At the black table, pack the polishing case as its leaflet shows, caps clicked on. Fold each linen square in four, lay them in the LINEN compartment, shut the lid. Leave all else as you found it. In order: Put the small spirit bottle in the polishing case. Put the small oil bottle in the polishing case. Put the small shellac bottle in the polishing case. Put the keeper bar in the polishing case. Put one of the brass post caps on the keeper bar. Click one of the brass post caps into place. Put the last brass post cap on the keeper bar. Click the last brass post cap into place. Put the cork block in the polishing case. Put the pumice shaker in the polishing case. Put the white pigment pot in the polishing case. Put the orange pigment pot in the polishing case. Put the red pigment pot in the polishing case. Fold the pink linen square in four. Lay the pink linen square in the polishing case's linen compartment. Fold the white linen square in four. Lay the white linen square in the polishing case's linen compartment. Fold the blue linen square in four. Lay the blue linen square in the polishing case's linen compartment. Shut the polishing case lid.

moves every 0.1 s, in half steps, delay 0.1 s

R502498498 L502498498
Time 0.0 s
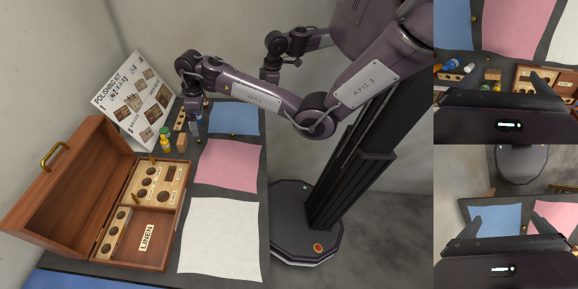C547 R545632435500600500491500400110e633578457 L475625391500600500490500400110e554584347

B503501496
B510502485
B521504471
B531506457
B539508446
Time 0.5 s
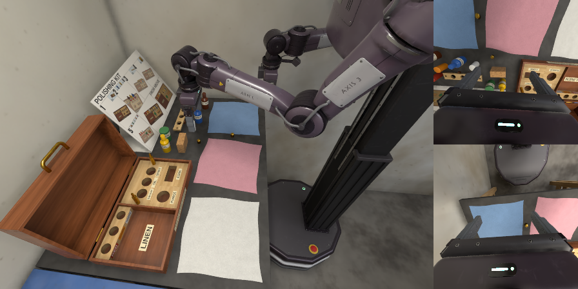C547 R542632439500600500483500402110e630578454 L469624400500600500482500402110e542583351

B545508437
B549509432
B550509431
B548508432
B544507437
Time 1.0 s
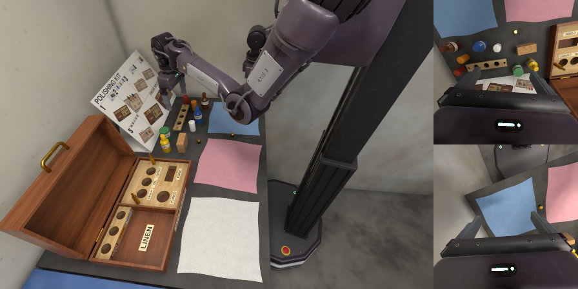C547 R530632451500600500461500408110e621578446 L450625430500600500460500408110e515583363

B539507445
B531506456
B522504468
B512502482
hold
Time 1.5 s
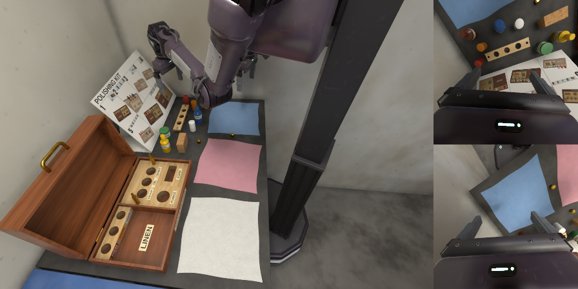C547 R524632463500600500445500416110e613577441 L442625456500600500445500417110e492584380

hold
hold
hold
hold
L498502500
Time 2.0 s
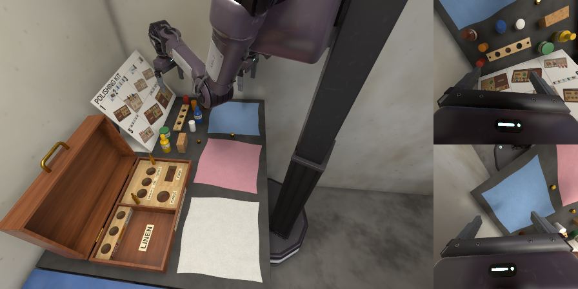C547 R525632462500600500445500416110e613578441 L443625456500600500445500417110e492584381

R500508498e500510500 L502508498e500508500
R504522496e500524500 L504522496e500524500
R506538496e498538500 L504538496e500536502
R502546498e496544498 L502546496e500540502
R500548498e496544496 L500548498e498540502
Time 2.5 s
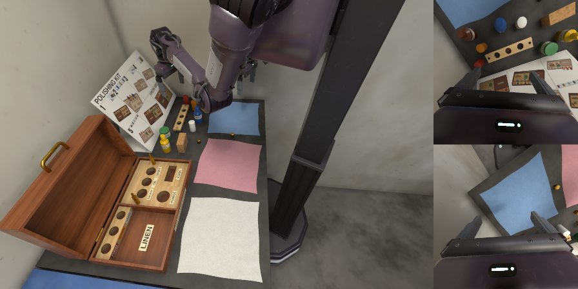C547 R525638462500600500445500416110e613582441 L443632456500600500445500417110e492588380

R500544498e496544498 L498544498e498540502
R502532498e498542502 L500530498e498540502
Re498530504 L502512498e498526502
R502500496
hold
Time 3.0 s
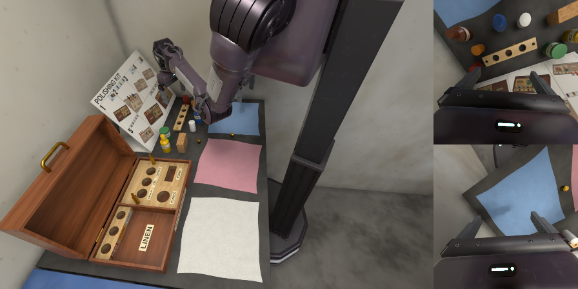C547 R525647462500600500445500416110e613593441 L443640456500600500445500417110e492599380

hold
hold
L500498498500500500497
hold
hold
L502500498
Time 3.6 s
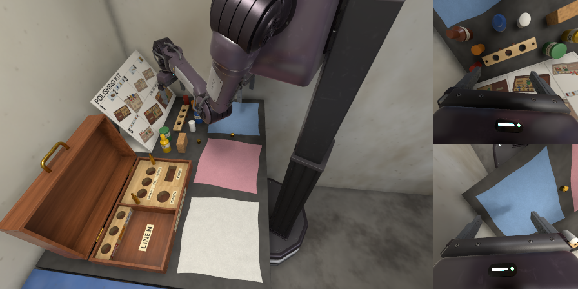C547 R525647462500600500445500416110e613593441 L443640456500600500445500417110e491599381

hold
hold
hold
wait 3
R518498492
R536498483
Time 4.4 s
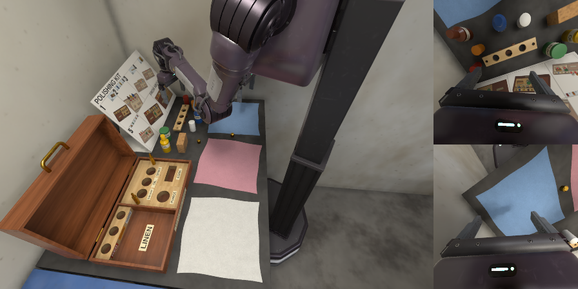C547 R525647462500600500445500416110e613593441 L443640456500600500445500417107e491599381

R556498475
R569500471
R575500469
R573498469
R556498475
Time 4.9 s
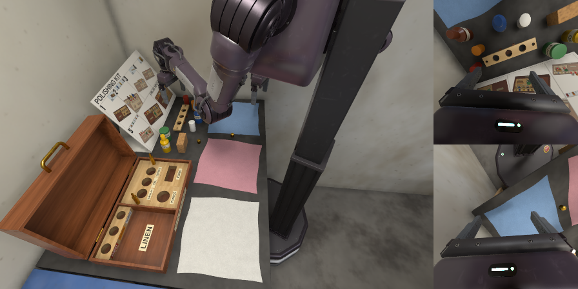C547 R544646454500600500445500416110e631574439 L443640456500600500445500417107e491599381

R534500485
R516500494
R504500496
hold
hold
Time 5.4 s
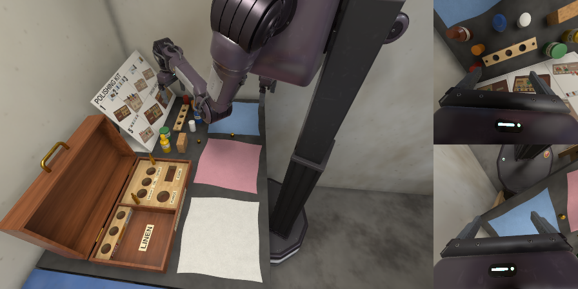C547 R549647453500600500445500416110e635569439 L443640456500600500445500417107e491599381

hold
hold
R502498496
hold
hold
hold
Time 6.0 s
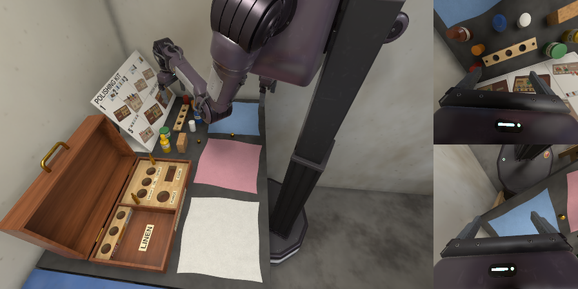C547 R549646453500600500445500416110e635569440 L443640456500600500445500417107e491599381

R502500496 L500498496
L496498494 B499499498
L492498490500498500500 B498499496
L490498488 B497498494
L486498484500496500500 B497497493
L482500480500496500500 B496496491
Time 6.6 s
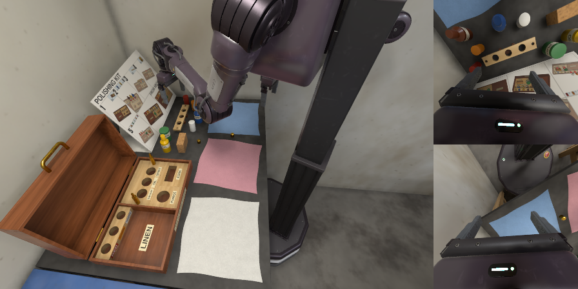C547 R551647452500600500444500417110e637569439 L443640456500600499445500417107e492599381

L478498480500496500500 B495496489
L476498478502496500500 B494496487
L474498474502494500500 B493495486
L471500471500494500500 B493494485
L469498471500494502500 B493494485
